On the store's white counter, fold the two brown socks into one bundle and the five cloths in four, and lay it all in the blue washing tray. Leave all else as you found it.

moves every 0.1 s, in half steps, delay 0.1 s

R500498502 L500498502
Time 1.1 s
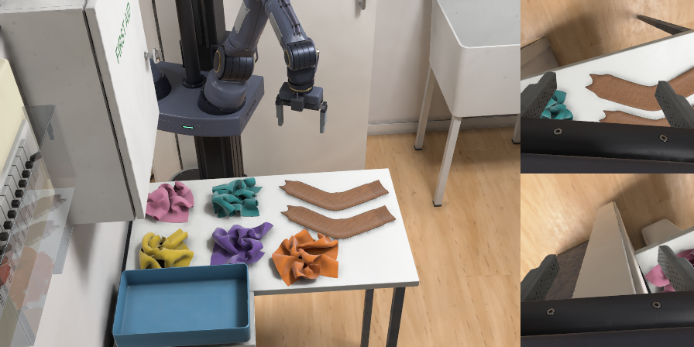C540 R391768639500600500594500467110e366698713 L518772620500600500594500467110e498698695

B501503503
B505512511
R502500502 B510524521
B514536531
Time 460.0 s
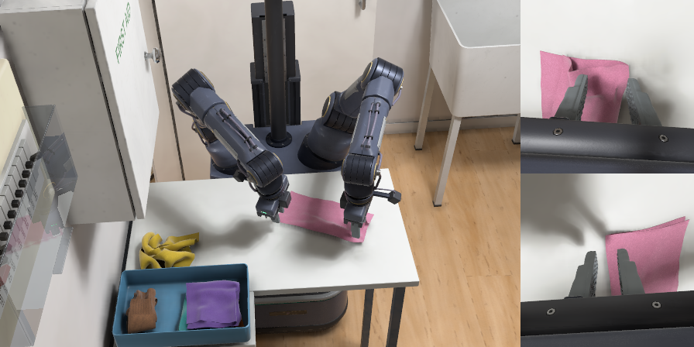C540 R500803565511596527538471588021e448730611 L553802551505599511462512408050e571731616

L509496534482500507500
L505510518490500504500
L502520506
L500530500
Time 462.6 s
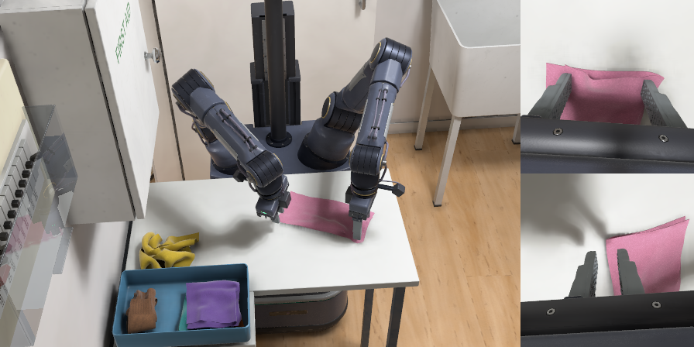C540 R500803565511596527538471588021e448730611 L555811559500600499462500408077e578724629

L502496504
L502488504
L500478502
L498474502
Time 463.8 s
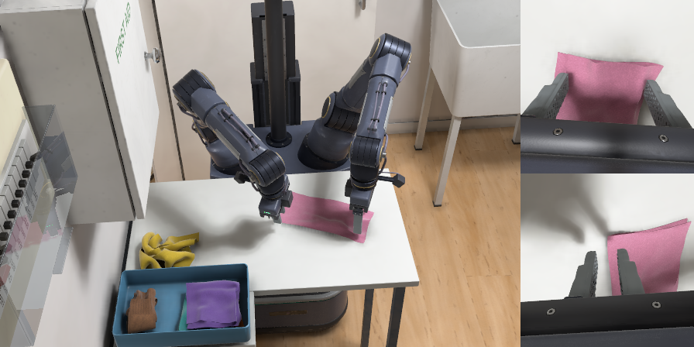C540 R501803564510596525530473591021e448731611 L555806561500600499470500405084e578723632

R514492486488470496500 L489486518500470500500
R514492486488468498510 L489484518500470500482
R515492484490466498500 L489486518500468500500
R514492486490466498500 L487486518500466500500
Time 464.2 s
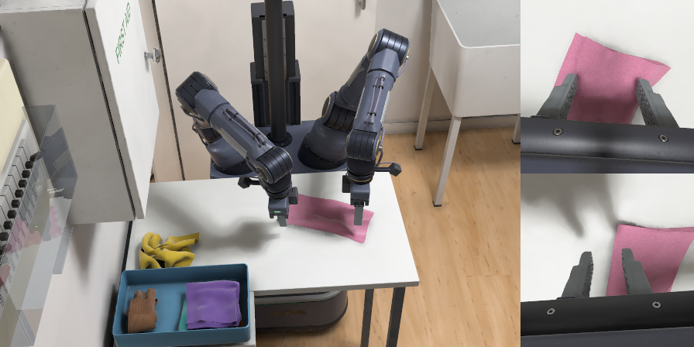C540 R504801560507598519508480598031e450732609 L553803564500600500492500400066e577721635

R514492488490466498500 L485486518500466500500
R514492490492466498504 L487490520500466500492
R516496495494468496500 L487492518500468500500
R516498497494468496500 L487494516500468500500
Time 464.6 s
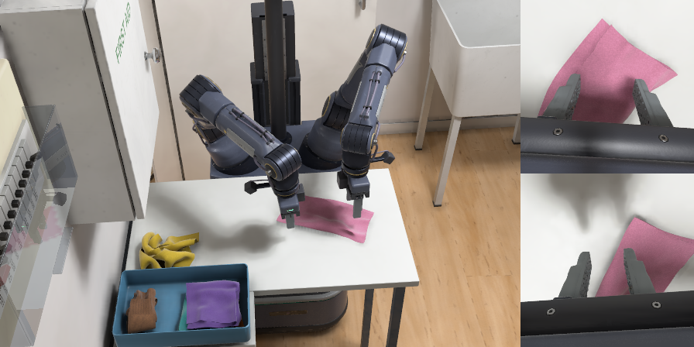C540 R507800557505599515482486597035e453733608 L550801568500600499518499402058e576719638

R516498499496468496500 L485496518500468500500
R518498503498468496500 L485498518500468502496
R520500503498466496500 L483500517498466502500
R520502503496466494504 L483502517498466500500
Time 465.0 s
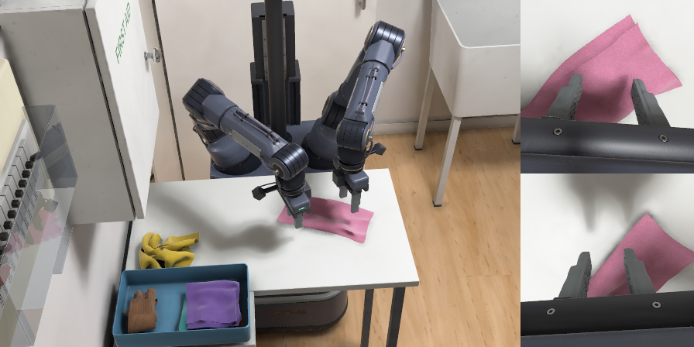C540 R511800557504599514459489591035e455735606 L547800571500600499541499409054e575718641

R520502503496466494500 L481500517498466502500
R520502503498466496500 L481500517498464502496
R524502503498464496500 L481502517498464502500
R522502503498466496500 L481502517498466502500
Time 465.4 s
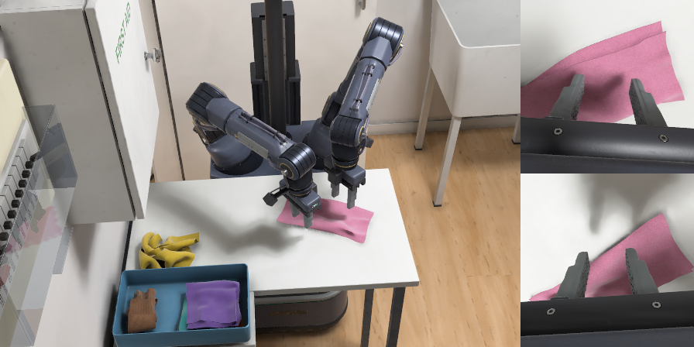C540 R516801557504599514437492577039e457737604 L543801574499600497563498423050e575717644

R520502503498468494500 L481502515496466504500
R522504505498468494500 L481502515496468504500
R520504503496470496500 L481502515496470502500
R518502503498470496500 L483502515498470502500
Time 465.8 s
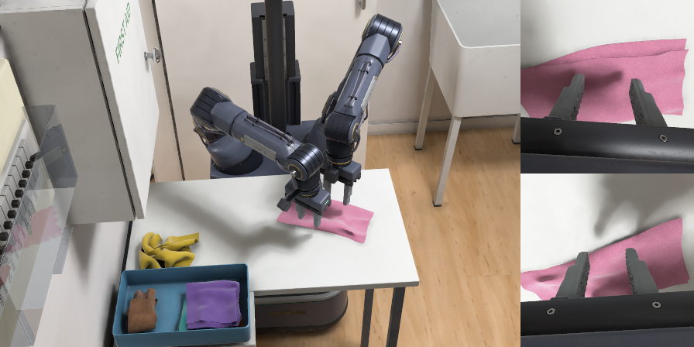C540 R521801557505599513419496559039e460739602 L540802577498600494580498441050e574716646

R518502503498472496500 L486500514498472504500
R518502503498474496504 L486500512498474504494
R516500503498478496500 L486500512498478502500
R510500502498482498500 L488502512498482502500
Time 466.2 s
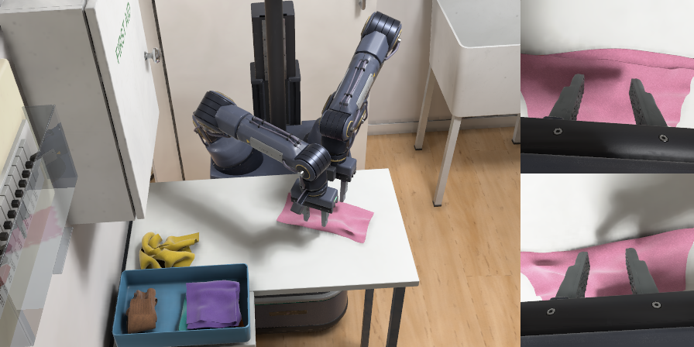C540 R525802558505599513409499542041e462741601 L537802580497600492591499459050e574716648

R504500502
R502500502500496500500 L498498502500496500500
hold
hold
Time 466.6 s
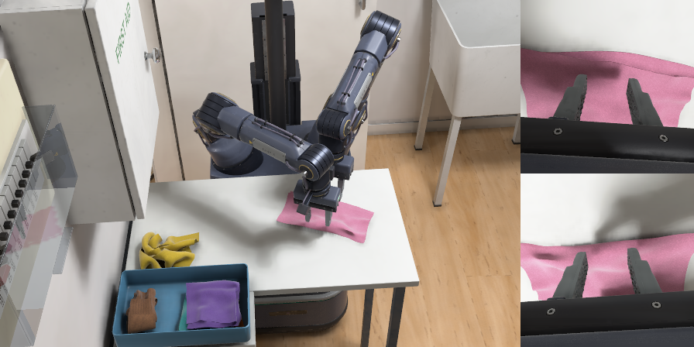C540 R526802558504599513406500535043e463742600 L535802581497600492594500465044e574715649

hold
R498498502
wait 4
R498498502
hold
hold
R498498502
hold
R500500504 L498500502
R502512508500502500500 L500512502
R506522512 L500524500500502500500
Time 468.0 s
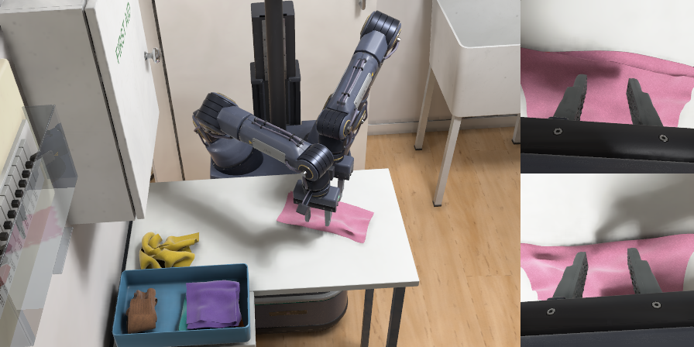C540 R526802558504599513406500535043e463742600 L535802581497600492594500465044e573715649

R506528512 L500530498
R506526510 L500528500
R504522508 L500520502
R500514504 L498512502
